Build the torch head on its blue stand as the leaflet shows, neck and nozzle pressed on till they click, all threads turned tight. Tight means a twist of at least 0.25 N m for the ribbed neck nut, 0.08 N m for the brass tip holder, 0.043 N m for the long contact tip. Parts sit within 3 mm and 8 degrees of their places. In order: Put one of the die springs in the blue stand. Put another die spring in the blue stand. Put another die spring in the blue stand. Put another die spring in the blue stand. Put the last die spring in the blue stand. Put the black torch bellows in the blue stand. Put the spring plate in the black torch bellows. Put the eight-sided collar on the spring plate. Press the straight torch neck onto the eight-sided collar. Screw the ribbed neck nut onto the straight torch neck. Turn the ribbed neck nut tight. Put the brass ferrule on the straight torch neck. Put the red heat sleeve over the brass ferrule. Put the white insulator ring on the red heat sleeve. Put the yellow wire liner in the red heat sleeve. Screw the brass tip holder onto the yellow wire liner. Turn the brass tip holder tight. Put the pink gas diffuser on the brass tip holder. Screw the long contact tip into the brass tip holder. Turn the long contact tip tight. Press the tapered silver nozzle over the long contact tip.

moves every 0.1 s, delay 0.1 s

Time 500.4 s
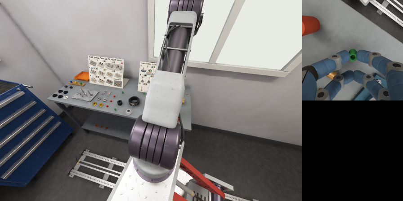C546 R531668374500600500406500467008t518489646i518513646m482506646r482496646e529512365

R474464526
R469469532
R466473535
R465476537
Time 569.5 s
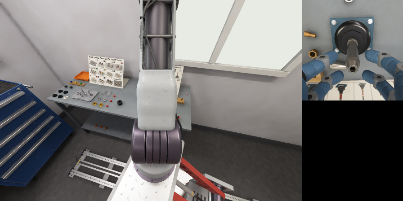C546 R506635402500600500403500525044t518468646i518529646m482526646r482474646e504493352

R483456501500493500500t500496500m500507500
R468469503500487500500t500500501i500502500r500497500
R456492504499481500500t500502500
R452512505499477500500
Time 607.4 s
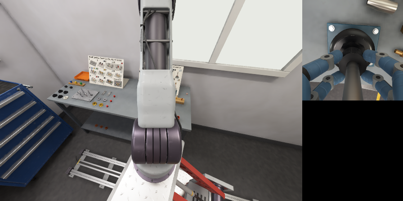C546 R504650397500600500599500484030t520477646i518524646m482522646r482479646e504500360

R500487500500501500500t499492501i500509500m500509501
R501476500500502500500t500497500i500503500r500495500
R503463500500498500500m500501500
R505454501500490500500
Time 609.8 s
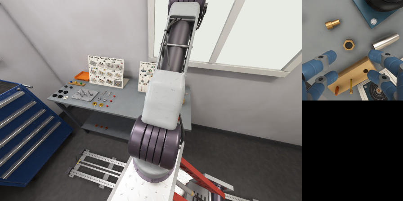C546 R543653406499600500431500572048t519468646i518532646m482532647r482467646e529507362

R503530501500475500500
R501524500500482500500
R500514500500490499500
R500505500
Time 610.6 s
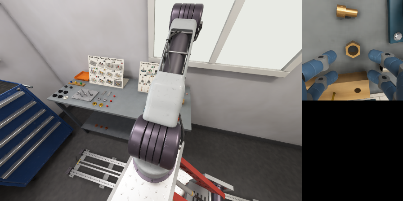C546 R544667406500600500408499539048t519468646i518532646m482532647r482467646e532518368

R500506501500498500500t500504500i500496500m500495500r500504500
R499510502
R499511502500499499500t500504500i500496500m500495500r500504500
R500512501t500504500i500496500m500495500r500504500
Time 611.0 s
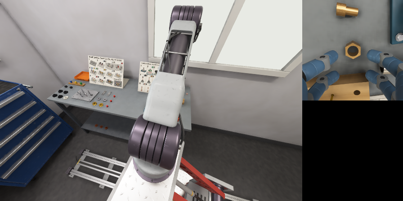C546 R544669406500600500407499538042t519471646i518529646m482528647r482470646e532520370

R500511500500499500500t500504500i500496500m500495500r500504500
R500508500t500504500i500496500m500495500r500504500
R500506500t500504500i500496500m500495500r500504500
R500504500500501500500t500504500i500496500m500495500r500504500
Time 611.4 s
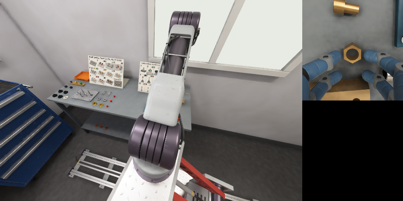C546 R544674406500600500407500537032t519476646i518525646m482522647r482475646e532523372

R500502500500502500500t500504500i500496500m500495500r500504500
R500500500500501500500t500504500i500496500m500495500r500504500
Rt500499500i500499500m500495500r500504500
Ri500501500m500495500r500504500
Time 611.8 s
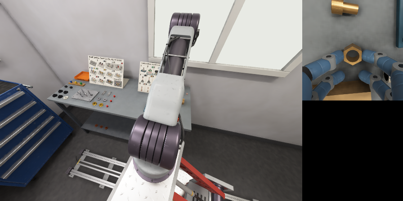C546 R544675406500600500408500538025t519480646i518521646m482517647r482479646e532524372

Rm500495500r500504500
Rm500495500r500504500
Rm500495500r500504500
Rm500495500r500504500
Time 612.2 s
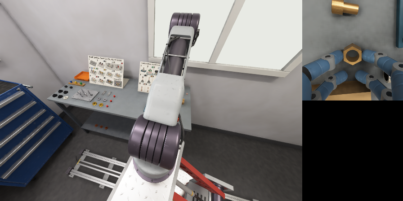C546 R544675406500600500407500538027t519479646i518522646m482511647r482484646e532524372

Rm500495500r500504500
Rr500504500
Rr500504500
Rr500504500
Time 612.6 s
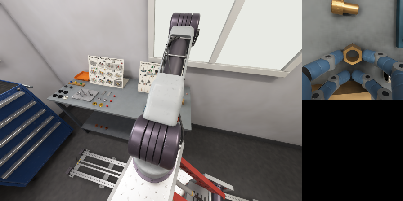C546 R544675406500600500407500538027t519479646i518522646m482505647r482489646e532524372

Rr500504500
Rr500505500
Ri500499500m500497499r500502499
Rt500505499i500492498m500491496r500507497
Rt500500501i500499500m500498499r500503499
Rm500498499r500502499
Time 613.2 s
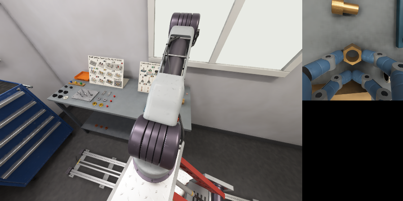C546 R544675406500600500407500538024t519480646i518520646m482504647r482492647e532524372

Rt500504498i500494498m500492496r500508496
R500501500t500509496i500487495m500485492r500514493
Rt500511496i500483494m500482491r500517492
hold
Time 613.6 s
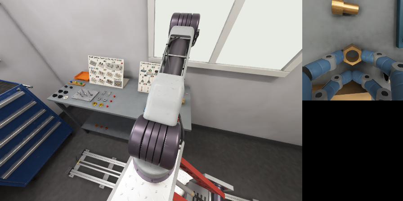C546 R544675406500600500407500538022t519481646i518519645m482504646r482493646e532524372

Ri500485495
Ri500486495
hold
R500494500
R500484500
R499469500
R497457499
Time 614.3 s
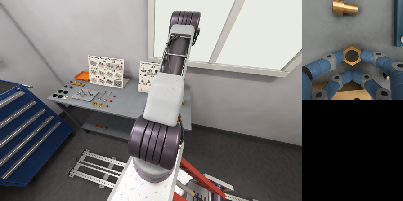C546 R544672407500600500407500538022t519481646i518519645m482504646r482493646e532522371

R494448498500499500500
R491446498499498500500
R487446498499497500500
R481447498499496500500
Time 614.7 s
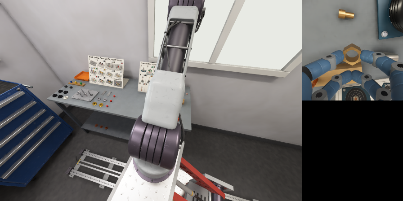C546 R542652406500600500407500537022t519481646i518519645m482504646r482493646e528506361

R474451496500495500500
R466457495500495500500
R459464494499496501500
R453471494499496501500
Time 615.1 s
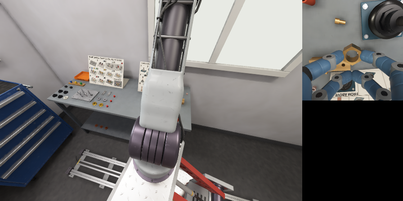C546 R531631405501600500405501531022t519481646i518519645m482504646r482493646e518492350

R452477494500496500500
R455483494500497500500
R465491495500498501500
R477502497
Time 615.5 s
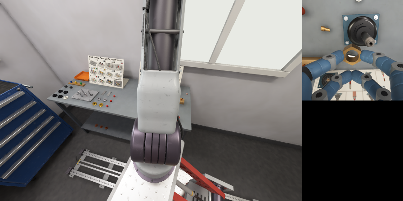C546 R512621402501600500403501526022t519481646i518519645m482504646r482493646e507485342

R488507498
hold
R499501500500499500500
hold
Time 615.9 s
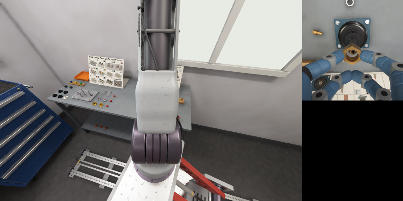C546 R506622401500600500403500525022t519481646i518519645m482504646r482493646e504485342

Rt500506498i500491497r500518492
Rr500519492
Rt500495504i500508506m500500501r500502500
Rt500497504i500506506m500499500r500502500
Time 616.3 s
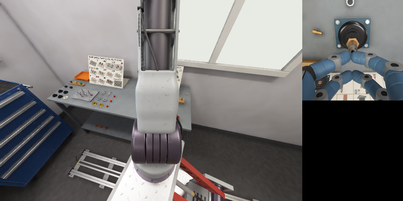C546 R506622402500600500403500524000t519491643i518505641m482504647r482494646e504485342

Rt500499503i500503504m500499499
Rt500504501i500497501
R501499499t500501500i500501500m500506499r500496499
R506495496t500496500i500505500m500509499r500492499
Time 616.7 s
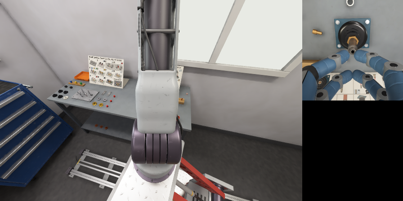C546 R506622402500600500403500524005t519489647i518510647m482506647r482493647e504485342

R512493492t500492500i500509500m500511500r500489500
R523503485t500490500i500511500m500512500r500488500
R532519479t500489500i500512500m500512500r500488500
R537528476t500489500i500512500m500512500r500488500
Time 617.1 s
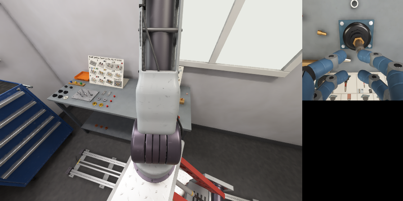C546 R511621398500600500403500524019t519482647i518517647m482517647r482483647e507483340

R537530475t500490500i500511500m500511500r500489500
R538530475
R538530475
R538530475500501499500
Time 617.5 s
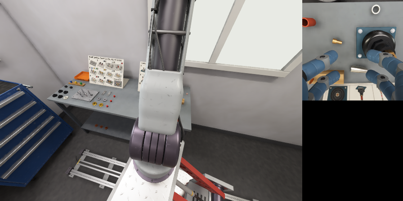C546 R526633388500600500403500524045t519469647i518530647m482530647r482470647e516487344

R538530475
R538530475
R537529476
R533528477
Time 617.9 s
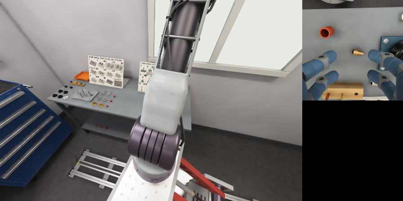C546 R542646377500600500403500525047t519468647i518532647m482532647r482468647e530494348

R528526480
R521523486
R513520492
R506512496
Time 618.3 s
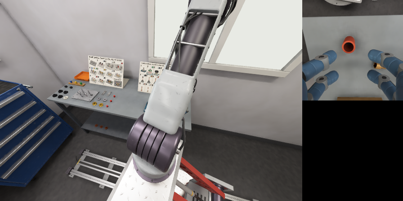C546 R554657369500600500403500525047t519468647i518532647m482532647r482468647e543502350

R502504499
hold
hold
R499503501t500501500i500499500m500499500r500501500
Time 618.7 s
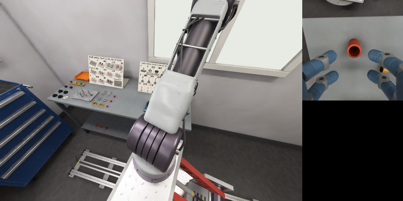C546 R555660368500600500403500525047t519468647i518532647m482532647r482468647e545504352

R498507502t500505499i500493499m500493499r500507499
R498511502t500502500i500499500m500498500r500501500
R498513501t500503499i500497499m500496499r500503499
R499513501t500499500i500501500m500501500r500499500
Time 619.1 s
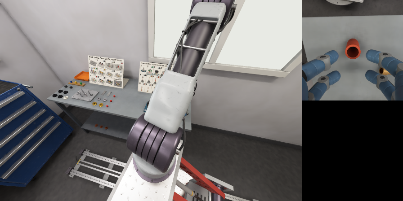C546 R554663368500600500403500525041t519471646i518528646m482528646r482472646e545506354

R500511501
R500508500
R500505500
hold
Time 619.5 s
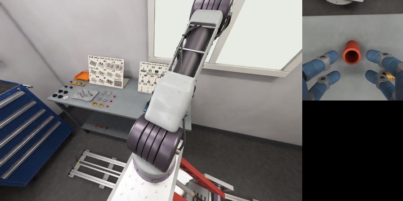C546 R554667368500600500403500525042t519471646i518529646m482529646r482471646e547511356

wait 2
Rt500503500i500497500m500497500r500502500
Rt500504500i500496500m500496500r500504500
Rt500504500m500496500
Rt500504500i500496500m500496500r500504500
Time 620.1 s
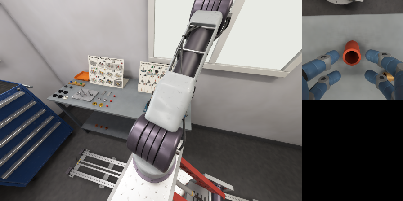C546 R554668369500600500403500525037t519473646i518527646m482527646r482473646e547511357

Rt500504500i500496500m500496500r500504500
Rt500504500i500496500m500496500r500504500
Rt500504500i500496500m500496500r500504500
Rt500504500i500496500m500496500r500504500
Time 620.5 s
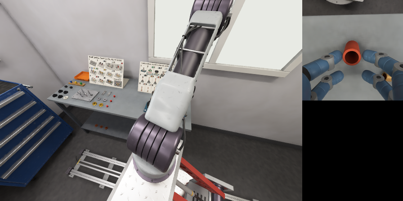C546 R554668369500600500403500525028t519478646i518522646m482522646r482478646e547511357

Rt500504500i500496500m500496500r500504500
Rt500499500i500501500m500496500r500504500
Rm500496500r500504500
Rm500496501r500504501
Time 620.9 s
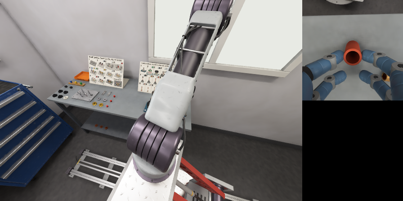C546 R554668369500600500403500525024t519480647i518521647m482517646r482482646e547511357

Rm500496500r500504500
Rm500495500r500504500
Rm500495500r500505500
Rm500495500
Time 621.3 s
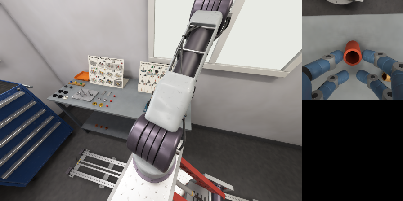C546 R554668369500600500403500525026t519479647i518522646m482512647r482487646e547511357

Rm500495500r500505500
Rm500495500r500505500
Rm500496500r500505500
Rt500503499i500496499m500496498r500504498
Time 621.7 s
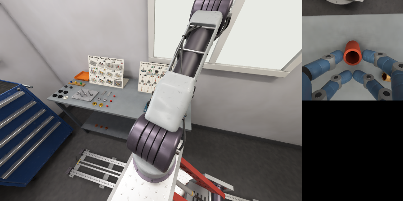C546 R554668369500600500403500525026t519479647i518522646m482507647r482492647e547511357

Rt500508498i500489497m500490495r500509495
Rt500503500i500498500m500498499r500503499
Rt500502499i500497499m500494498r500506498
Rt500506498i500491497m500489495r500511495
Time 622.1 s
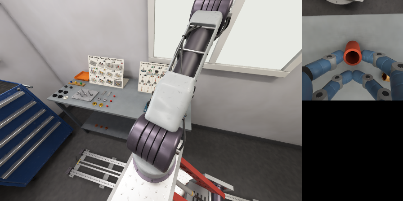C546 R554668369500600500403500525023t519481646i518520646m482506646r482493646e547511357

Rt500509496i500485495m500484492r500516492
Ri500486495
Rt500509497
hold
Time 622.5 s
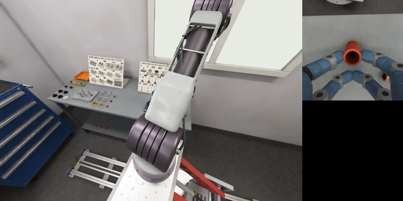C546 R554668369500600500403500525021t519481646i518519646m482505646r482494646e547511357

hold
R499490500
R498478501
R492466506
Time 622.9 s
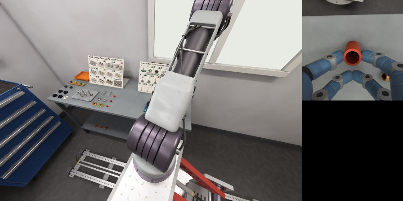C546 R554667368500600500403500525021t519481646i518519646m482505646r482494646e546510356

R484460511
R475459515
R470461519
R467464523
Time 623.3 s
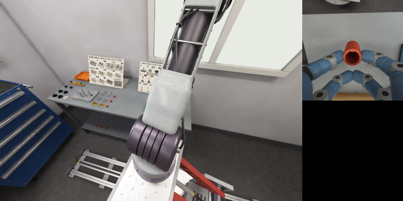C546 R548651373501600500403500525021t519481646i518519646m482505646r482494646e536497349

R465466524
R464468524
R464468524
R464467524500500501500
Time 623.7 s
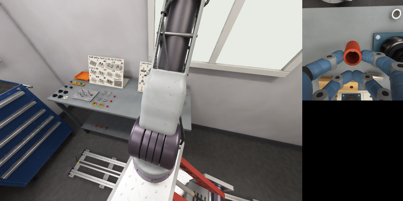C546 R534637382501600500403501525021t519481646i518519646m482505646r482494646e521488343

R463467524
R464468524
R465469523
R468473521
